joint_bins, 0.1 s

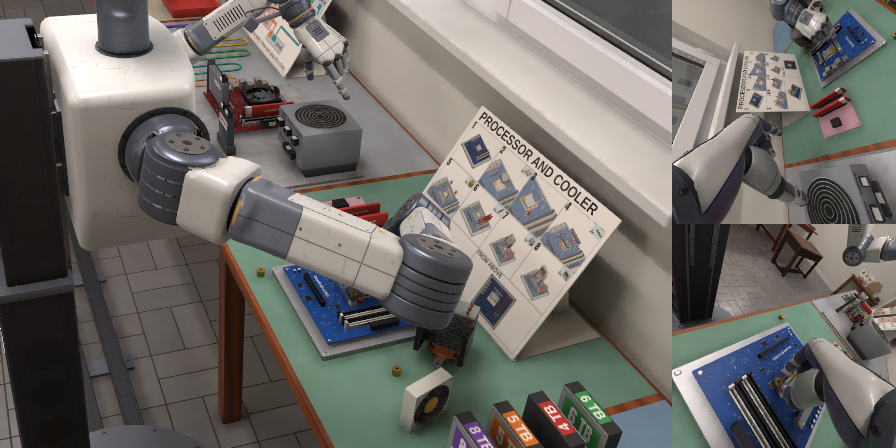R joints 79 45 -105 105 -68 52 110, 412 -102 49, 0 0 -100, -43 90 0, 0, tips 8 40 122, 16 56 125, 7 45 63, -10 43 56, -22 42 51. L joints 31 51 -4 112 78 -90 -47, 520 320 240, 32 12 -94, -34 94 0, 65, tips 15 7 124, 15 -101 125, 6 -44 74, -10 -40 66, -21 -39 60. Torso joints 668. Camera -167 -1168 1008, 37 74 -56, 92 -39 8

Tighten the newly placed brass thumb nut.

129 128 128 129 128 129 129 1 128 126 130 127 131 130 128 128 128 128 128 128 128 128 128 128 128 128 128 128 128 128 171 128 128 128 128 128 128 128 128 128 128 128 128 128 128 128 128
